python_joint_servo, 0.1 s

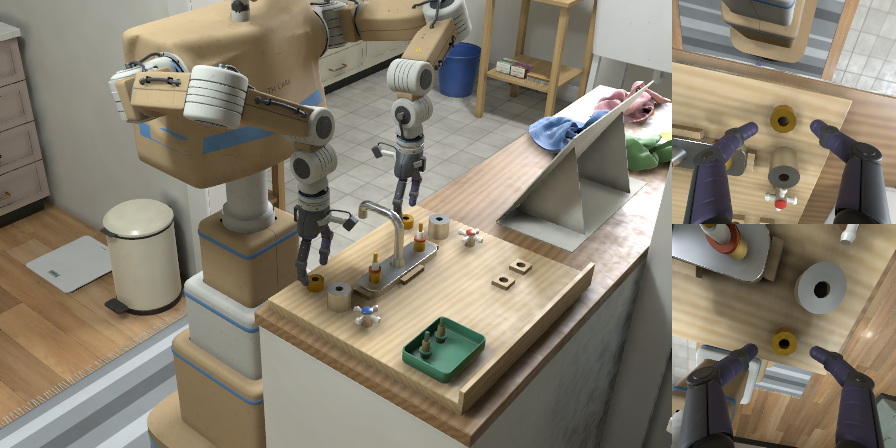R joints 111 14 -122 108 -60 10 -104, 359 -158 69, 0 0 -100, 26 -97 0, 61, tips 0 -39 146, 0 38 147. L joints 105 16 -113 107 -67 7 104, 357 151 68, 0 -1 -100, -24 97 -1, 61, tips 0 39 146, 0 -38 146. Torso joints 546. Base. Camera 1218 -1111 960, -55 65 -52, 76 65 0
right.servo_j([1.930, 0.249, -2.121, 1.887, -1.039, 0.180, -1.809])
right.gripper.move(0.061)
right.move_thumb(0.000, -0.039, 0.146)
right.move_index(0.000, 0.038, 0.147)
left.servo_j([1.834, 0.278, -1.977, 1.869, -1.176, 0.131, 1.815])
left.gripper.move(0.061)
left.move_thumb(0.000, 0.039, 0.146)
left.move_index(0.000, -0.038, 0.146)
torso.move(0.546)
base.move(0.000, 0.000, 0.000)

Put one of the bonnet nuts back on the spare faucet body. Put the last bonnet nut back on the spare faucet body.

right.servo_j([1.930, 0.247, -2.121, 1.881, -1.039, 0.183, -1.813])
right.move_thumb(0.000, -0.040, 0.146)
right.move_index(0.000, 0.039, 0.147)
left.move_index(0.000, -0.039, 0.146)
